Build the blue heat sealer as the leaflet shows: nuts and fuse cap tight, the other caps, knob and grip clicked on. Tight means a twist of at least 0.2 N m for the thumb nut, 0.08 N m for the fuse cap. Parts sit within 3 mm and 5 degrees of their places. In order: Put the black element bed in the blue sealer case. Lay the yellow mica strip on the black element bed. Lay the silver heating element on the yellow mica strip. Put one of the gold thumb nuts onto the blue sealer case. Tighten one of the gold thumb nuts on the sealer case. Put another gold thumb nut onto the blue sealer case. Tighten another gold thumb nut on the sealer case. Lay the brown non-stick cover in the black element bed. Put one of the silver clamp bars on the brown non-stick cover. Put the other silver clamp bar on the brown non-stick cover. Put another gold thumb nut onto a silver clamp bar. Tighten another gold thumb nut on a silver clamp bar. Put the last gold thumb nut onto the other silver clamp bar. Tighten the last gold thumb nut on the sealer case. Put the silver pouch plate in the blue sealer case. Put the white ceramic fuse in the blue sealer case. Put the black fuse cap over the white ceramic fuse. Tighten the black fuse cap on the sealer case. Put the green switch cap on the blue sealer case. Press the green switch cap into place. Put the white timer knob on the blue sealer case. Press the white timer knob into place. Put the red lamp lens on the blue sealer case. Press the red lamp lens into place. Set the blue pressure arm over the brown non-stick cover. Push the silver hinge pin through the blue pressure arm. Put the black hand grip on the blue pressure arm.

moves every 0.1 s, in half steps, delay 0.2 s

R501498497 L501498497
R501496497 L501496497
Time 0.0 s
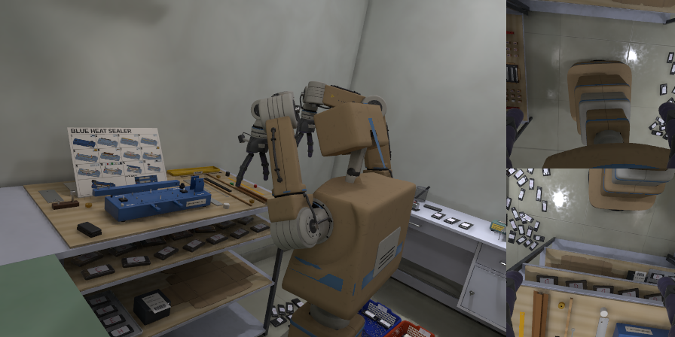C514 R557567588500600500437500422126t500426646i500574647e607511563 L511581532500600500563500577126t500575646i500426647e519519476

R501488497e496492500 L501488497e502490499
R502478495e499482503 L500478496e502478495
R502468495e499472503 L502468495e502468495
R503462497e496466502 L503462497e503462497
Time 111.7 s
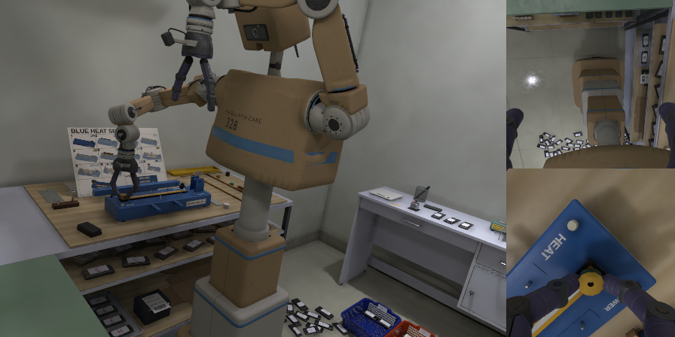C514 R394624567500600500401500515017t500483646i500516647e407537614 L465517459500600500431500573126t500575646i500426647e529450464

hold
R505496498499496503500t500515494i500477489
R505494498498486501500t500506498i500491497e496488500
R505492498500448500500t500499500i500501500e490480498
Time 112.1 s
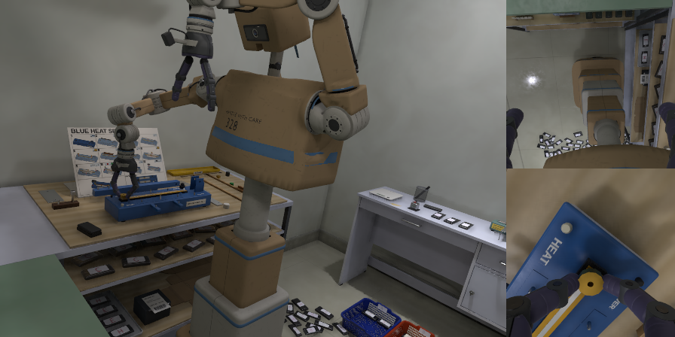C514 R394624567500600500402500520017t500483645i500516647e408538614 L465517459500600500431500573126t500575646i500426647e529450464

R504492498500408500500t500497500i500502500e492484497
R504492498500388500500t500495500i500504500e495488498
R504496500500386500500t500493500i500505499e499498498
R504498500500384500500t500495500i500505499
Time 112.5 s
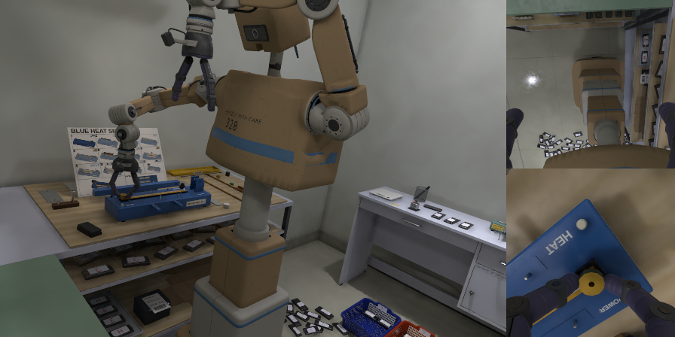C514 R394623567500600500403500474023t500481646i500520647e406534614 L465517459500600500431500573126t500575646i500426647e529450464

R503498501500382500500t500498500i500503499
R503496501500384500500i500501500
R503496501500384500500i500499500
R503496501501386502500
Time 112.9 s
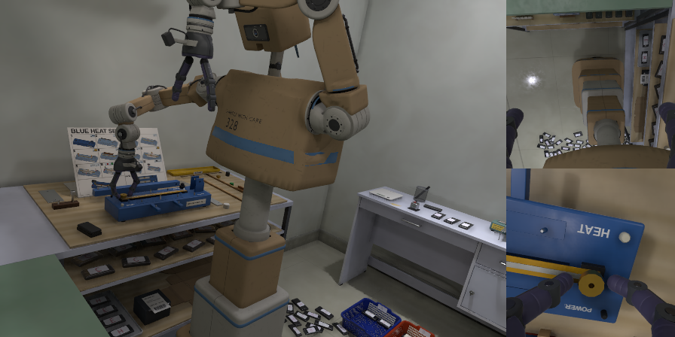C514 R394623567500600500457500410033t500475646i500524646e406534614 L465517459500600500431500573126t500575646i500426647e529450464

R503496501501386502500
R504496500500386500500
R504496500500384500500
R503498501501382502500
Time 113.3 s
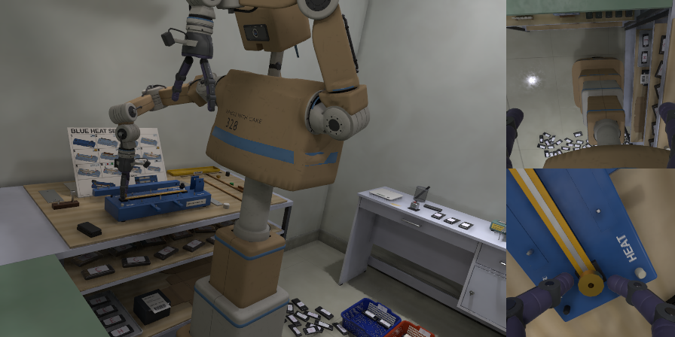C514 R394623567500600500538500408032t500476646i500524646e406534614 L465517459500600500431500573126t500575646i500426647e529450464

R503498501501382502500
R503496501500386500500
R503496501500384500500
R502496499500384500500
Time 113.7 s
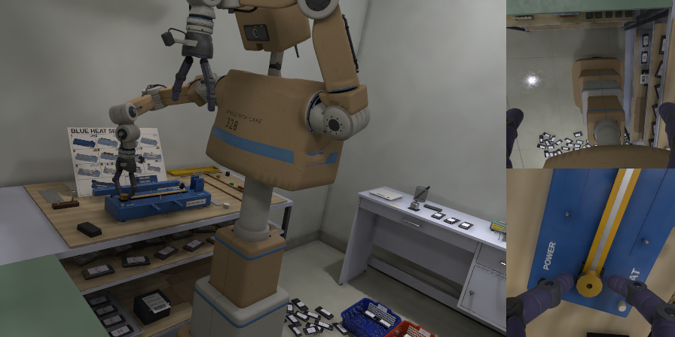C514 R394623567500600500595500468031t500476646i500524646e406533614 L465517459500600500431500573126t500575646i500426647e529450464

R502496499501386502500
R502496499501384502500
R503496501500386500500
R503498501500384500500e497494497
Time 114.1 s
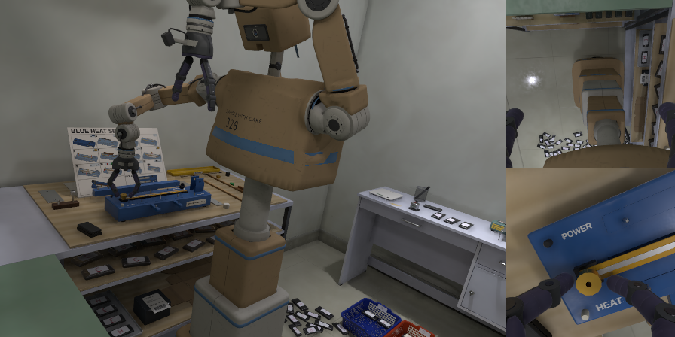C514 R394623567500600500586500551031t500476646i500524646e406533614 L465517459500600500431500573126t500575646i500426647e529450464

R502498499500386500500
R502496499500384500500
R504496498500382500500
R504496500500386500500
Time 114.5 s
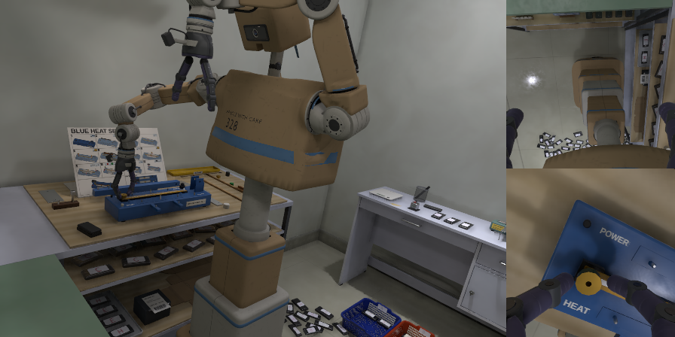C514 R394623567500600500518500598031t500476646i500524646e405532613 L465517459500600500431500573126t500575646i500426647e529450464

R504496500500392500500
R502496499498432501500
R502498499498476501500
hold
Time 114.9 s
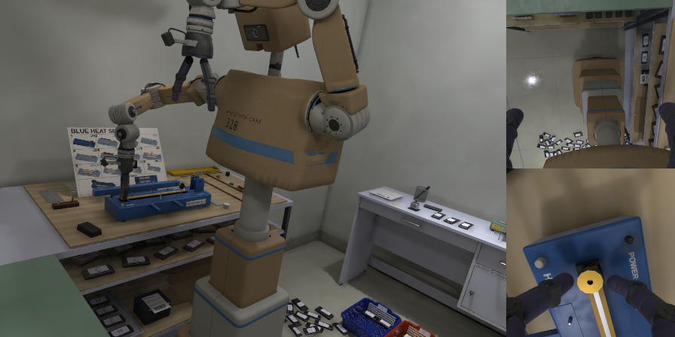C514 R394623567500600500443500582031t500476646i500524646e405532613 L465517459500600500431500573126t500575646i500426647e529450464

hold
Rt500504500i500495500
R504498500
R504500500500504500500t500504500
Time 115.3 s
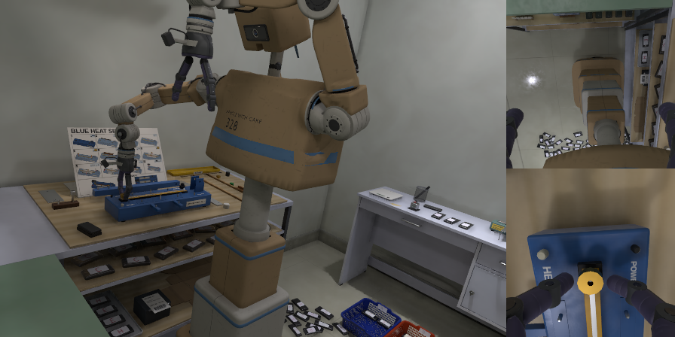C514 R394623567500600500440500580030t500476646i500523646e405532614 L465517459500600500431500573126t500575646i500426647e529450464

R503500501500506500500t500504500i500495500
R502498499500508500500t500504500i500495500
R502498499500518500500t500499500i500499500
R502498499500556500500t500506497i500490496
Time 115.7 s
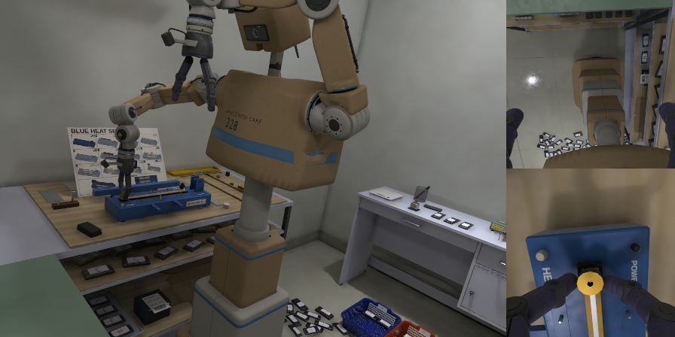C514 R394624567500600500443500582021t500481646i500518647e405532614 L465517459500600500431500573126t500575646i500426647e529450464

R503498501500592500500t500514494i500479491
R504496500500610500500t500520492i500472487
R504496500500616500500i500474487
R504496500500614500500t500519492
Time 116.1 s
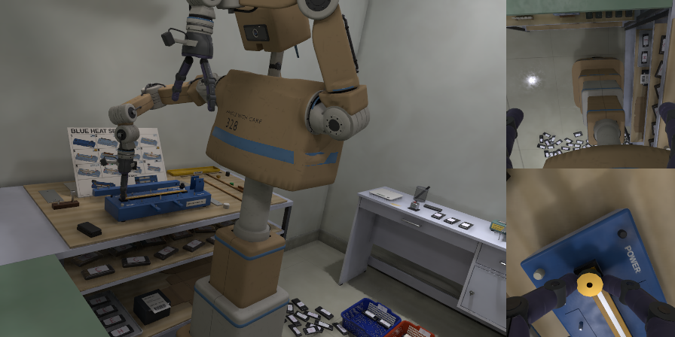C514 R394624567500600499497501600018t500481645i500516646e406532614 L465517459500600500431500573126t500575646i500426647e529450464

R503496501502614499500
R503496501502616499500i500474488
R503496503501614502500
R503496503501614502500e497494499
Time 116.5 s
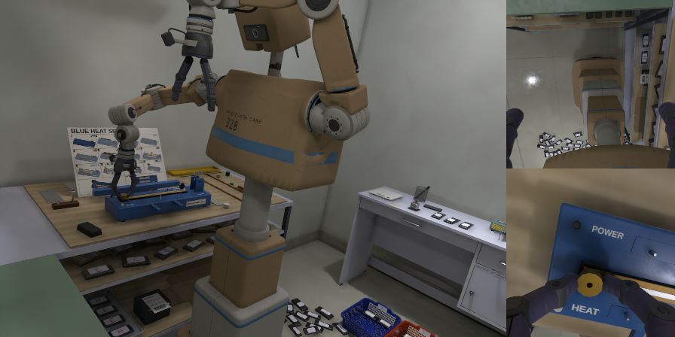C514 R394624567500600500573500569018t500482645i500516646e406533614 L465517459500600500431500573126t500575646i500426647e529450464

R503496503500614500500
R503496503500616500500
R505496502500616500500
R505496502500614500500
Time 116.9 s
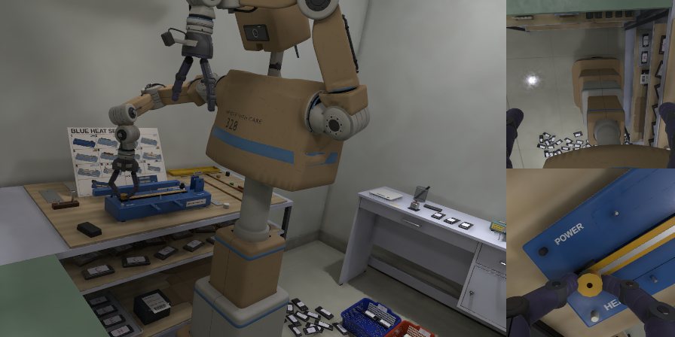C514 R394624567500600500600500491018t500482645i500516646e406533614 L465517459500600500431500573126t500575646i500426647e529450464

R505496502500614500500
R505496502499614498500
R505496502499614498500
R505496502502614499500
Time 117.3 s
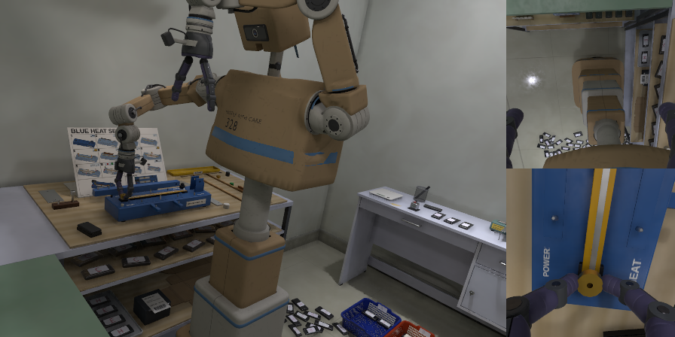C514 R394624566500600499559500420018t500482645i500516646e406533614 L465517459500600500431500573126t500575646i500426647e529450464

R505496502502616499500
R507496501500616500500
R507496501500614500500
R507496501499616498500
